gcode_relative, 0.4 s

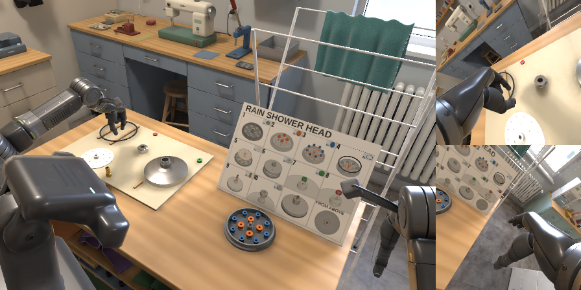R 556 -275 256, 0 0 -100, 97 24 0, 96, tips 15 -12 123, 21 106 124, 4 106 125, -13 107 122, -28 104 102. L 486 633 97, -1 -1 -100, -90 -43 1, 11, tips 15 -29 124, 15 -66 126, 6 -43 74, -10 -40 66, -21 -39 59. Base. Camera 61 -323 748, 57 58 -58, 73 -68 3

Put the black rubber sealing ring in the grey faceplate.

T2 G91 G1 X-14.4 Y72.6 Z-29.0 A0.0 B-0.2 C-4.3 S11.1
